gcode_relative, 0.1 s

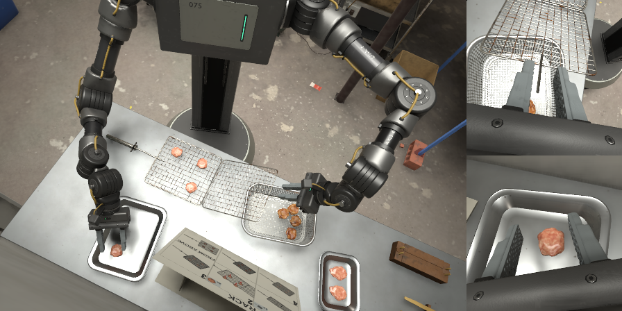R 726 -236 67, 75 14 -65, 18 -98 0, 52. L 528 266 187, -20 -64 -74, -95 31 0, 23. Base. Camera 876 32 1137, -43 6 -90, -8 99 11

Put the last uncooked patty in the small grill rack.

T1 G91 G1 X0.8 Y-0.4 Z-0.2
